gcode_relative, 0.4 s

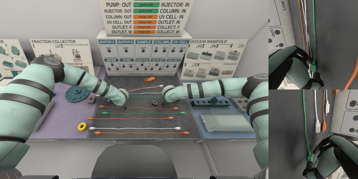R 477 -309 860, -10 -71 -70, 99 -2 -13, 13, tips 14 21 90, 14 58 91, 6 37 62. L 470 182 855, -4 71 -70, -99 7 13, 13, tips 14 -21 90, 15 -57 92, 5 -37 62. Base. Head 0 46. Camera 125 -1 1390, 62 0 -79, 0 -100 0

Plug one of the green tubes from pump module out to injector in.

T1 G91 G1 X0.2 Y0.3 Z-7.2 A0.0 B0.0 C0.0 S13.7
T2 G91 G1 X-8.0 Y0.8 Z-4.3 A0.0 B0.0 C0.0 S13.7
